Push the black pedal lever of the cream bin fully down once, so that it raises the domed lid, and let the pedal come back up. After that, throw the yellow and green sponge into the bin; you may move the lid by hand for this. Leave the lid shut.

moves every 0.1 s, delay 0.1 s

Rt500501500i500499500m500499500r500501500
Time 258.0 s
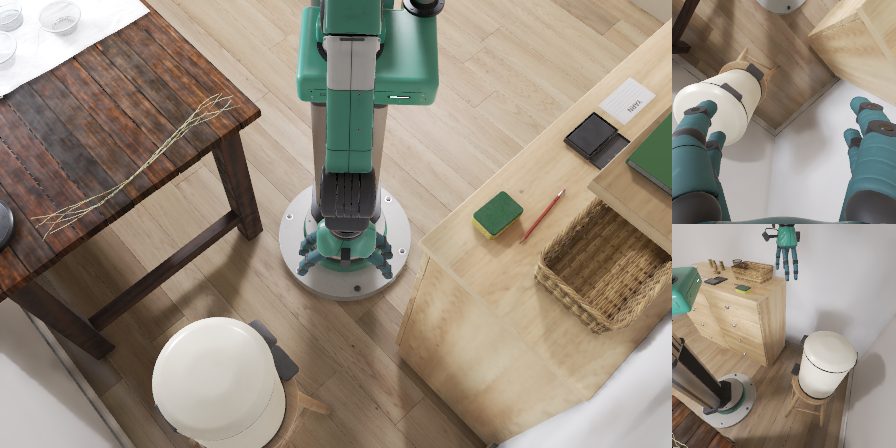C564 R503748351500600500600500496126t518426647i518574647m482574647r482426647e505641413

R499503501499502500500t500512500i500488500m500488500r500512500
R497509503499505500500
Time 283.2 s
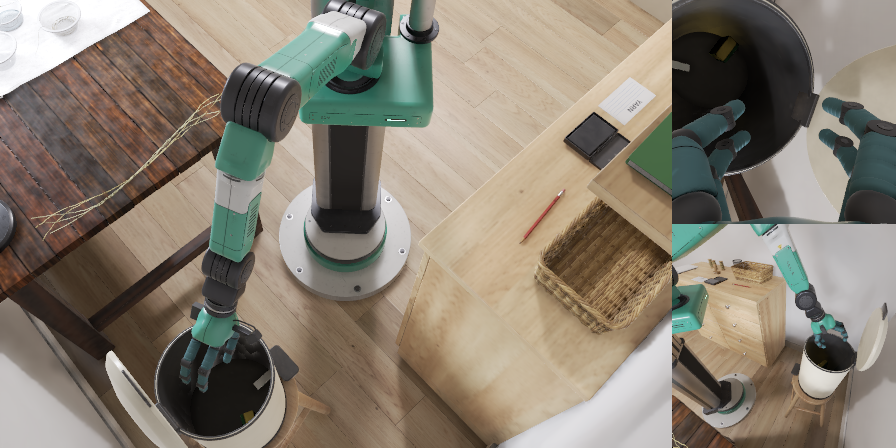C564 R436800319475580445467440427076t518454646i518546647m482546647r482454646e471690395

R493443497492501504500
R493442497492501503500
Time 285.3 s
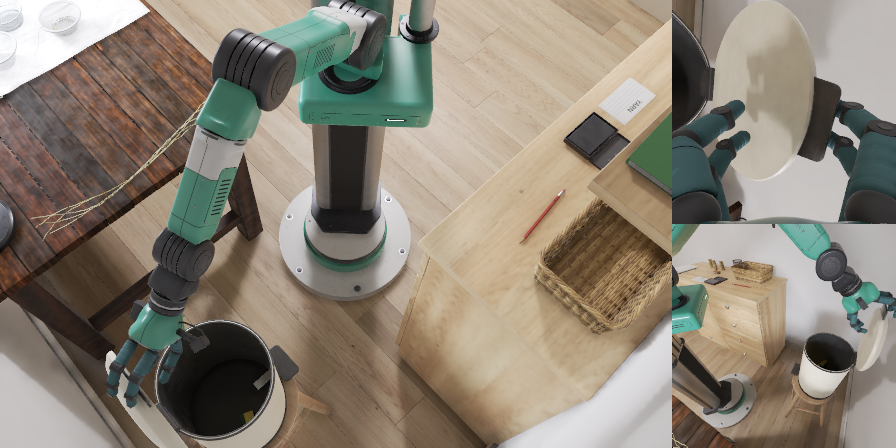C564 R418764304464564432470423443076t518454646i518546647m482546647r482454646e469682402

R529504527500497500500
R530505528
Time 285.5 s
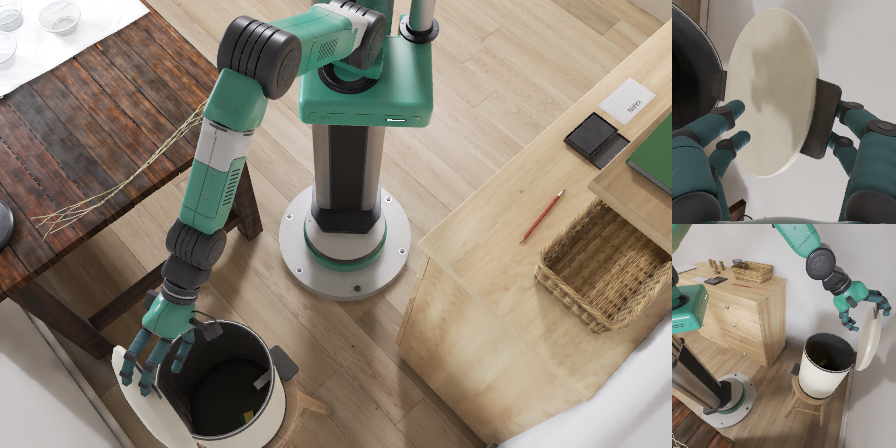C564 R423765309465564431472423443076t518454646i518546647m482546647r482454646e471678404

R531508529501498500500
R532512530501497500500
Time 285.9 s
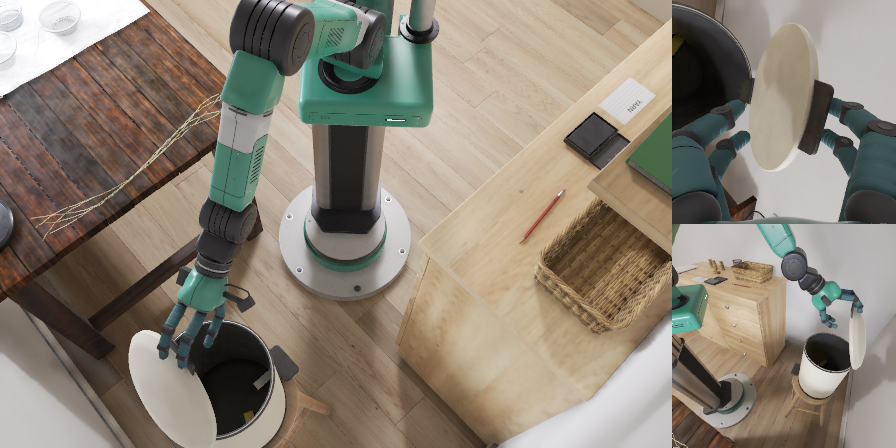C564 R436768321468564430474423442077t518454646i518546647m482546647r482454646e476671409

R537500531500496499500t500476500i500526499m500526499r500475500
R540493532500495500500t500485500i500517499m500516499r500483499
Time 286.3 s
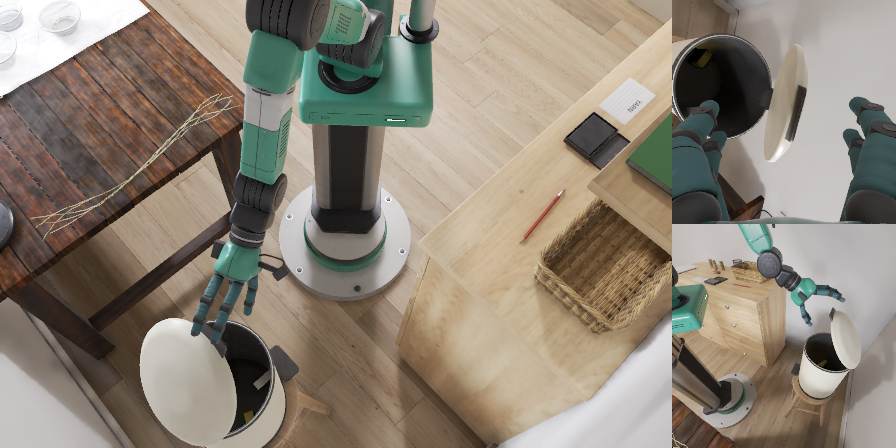C564 R451768334472564428477423441126t518427647i518573646m482573646r482426646e482664414

R542487533501494500500
R541487532501494500500
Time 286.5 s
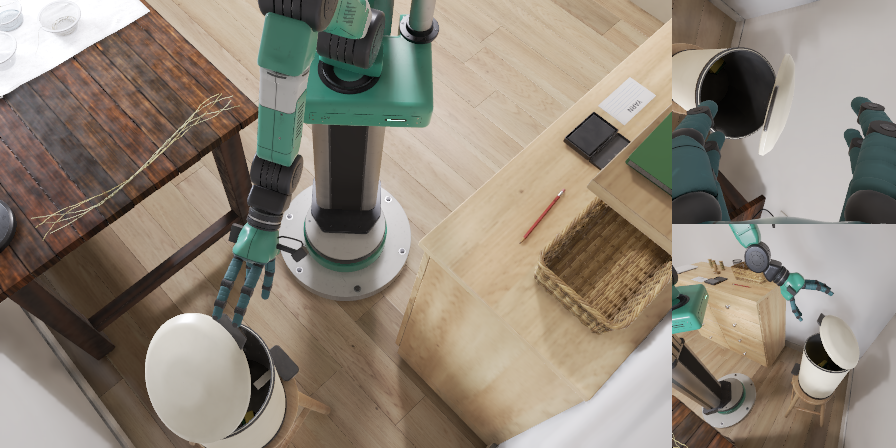C564 R460765341475564427480423439126t518426647i518574646m482574646r482425646e486659419

R533489526500495499500
R525492519500496499500
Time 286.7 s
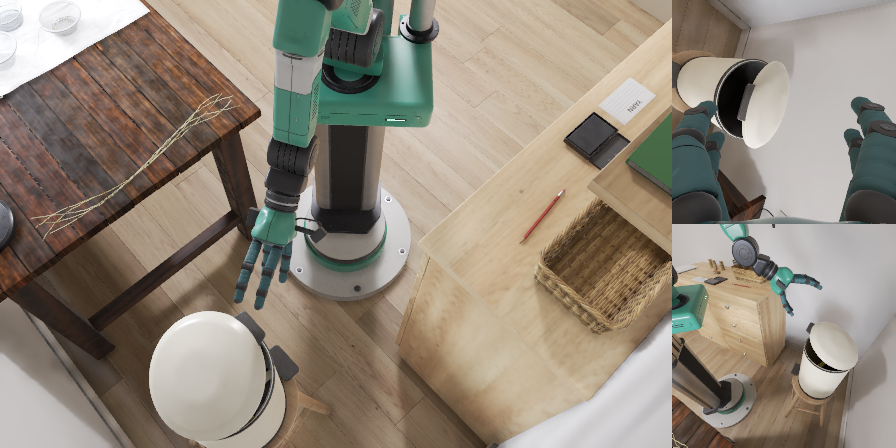C564 R468762348477564427482423439126t518426647i518574646m482574646r482425646e491655424

R515495511500497500500
R507498505
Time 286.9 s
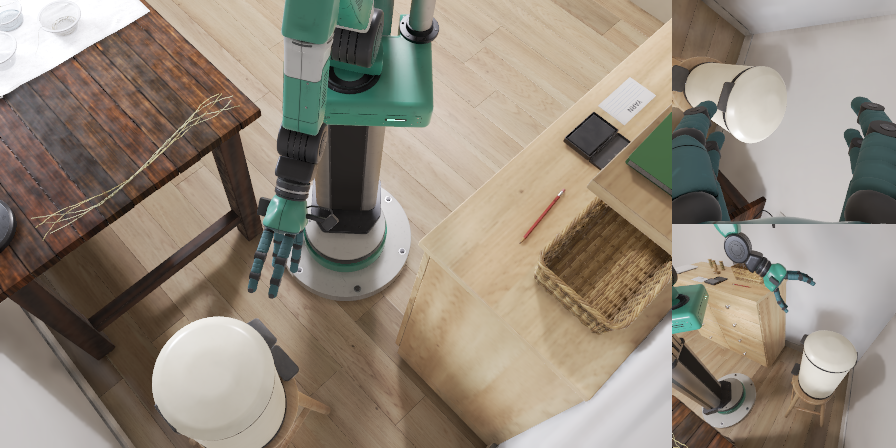C564 R472761351480564426483423438126t518426647i518574646m482574646r482425646e493653428

hold
hold
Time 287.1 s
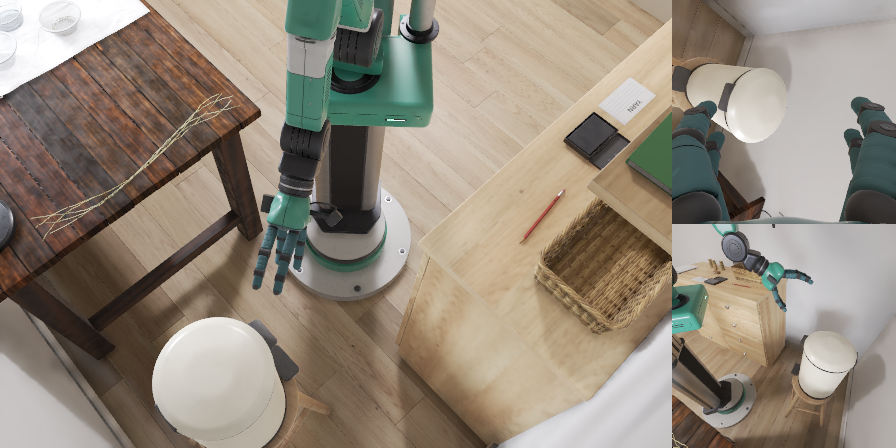C564 R473761352480564426484423438126t518426647i518574646m482574646r482425646e494652429

hold
hold
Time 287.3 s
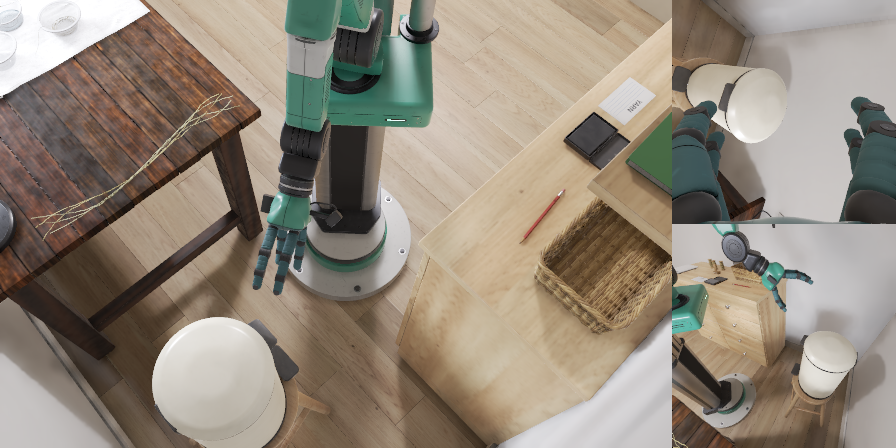C564 R473761352480564426484423438126t518426647i518574646m482574646r482425646e494652429

hold
hold
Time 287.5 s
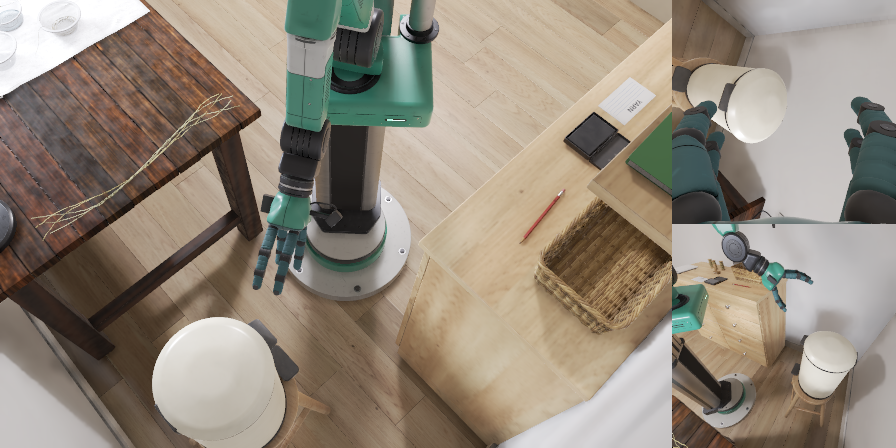C564 R473761352480564426484423438126t518426647i518574646m482574646r482425646e494652429

hold
hold
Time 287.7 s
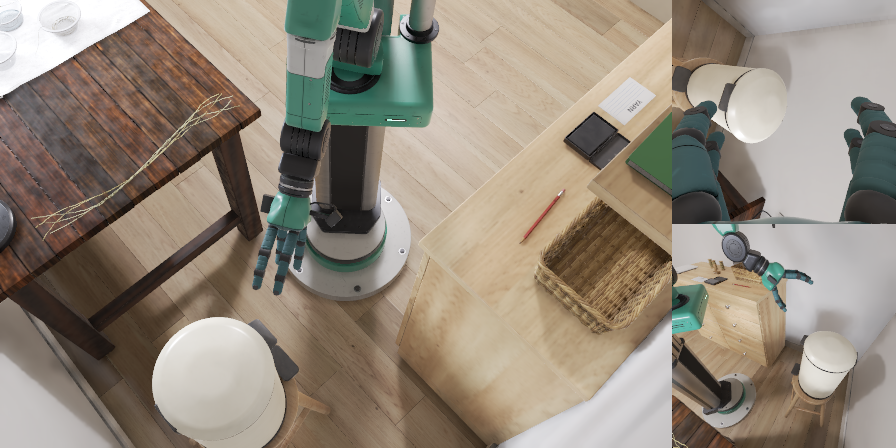C564 R473761352480564426484423438126t518426647i518574646m482574646r482425646e494652429

hold
hold
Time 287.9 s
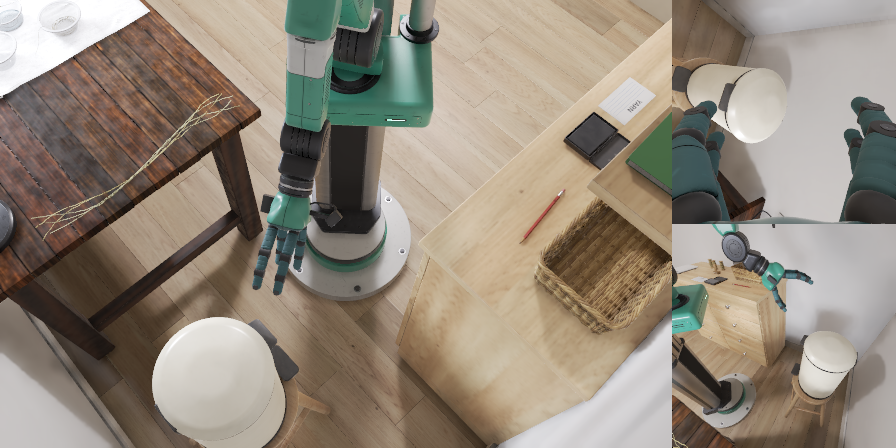C564 R473761352480564426484423438126t518426647i518574646m482574646r482425646e494652429

done
